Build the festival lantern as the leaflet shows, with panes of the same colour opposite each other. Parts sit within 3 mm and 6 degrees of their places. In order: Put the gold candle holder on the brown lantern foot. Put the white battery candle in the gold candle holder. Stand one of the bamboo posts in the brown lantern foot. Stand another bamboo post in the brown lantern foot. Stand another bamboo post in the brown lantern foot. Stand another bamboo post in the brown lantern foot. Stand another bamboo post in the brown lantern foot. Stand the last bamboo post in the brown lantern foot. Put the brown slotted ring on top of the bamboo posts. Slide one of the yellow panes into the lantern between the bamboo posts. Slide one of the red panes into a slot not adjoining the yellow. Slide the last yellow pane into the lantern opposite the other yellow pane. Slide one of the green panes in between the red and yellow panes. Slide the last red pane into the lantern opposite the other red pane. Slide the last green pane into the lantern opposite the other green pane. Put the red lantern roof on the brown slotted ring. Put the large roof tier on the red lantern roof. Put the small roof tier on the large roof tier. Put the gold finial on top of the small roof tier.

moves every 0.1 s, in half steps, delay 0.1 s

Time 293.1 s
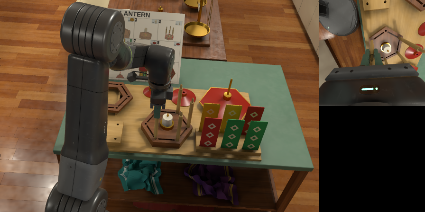C545 R505718458500600500505500600013e467599400

R499518499
R500512500
R499506499
hold
hold
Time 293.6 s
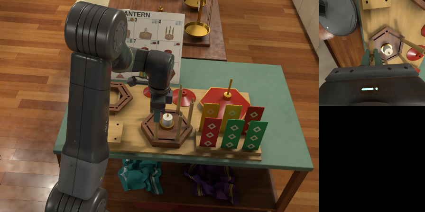C545 R505723458500600500505500600013e468600402

hold
R500502497501500501521
hold
hold
hold
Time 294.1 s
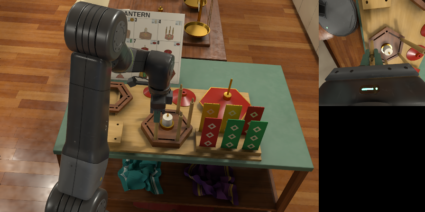C545 R505723458500600500505500600034e469600402

R500500500
hold
hold
hold
hold
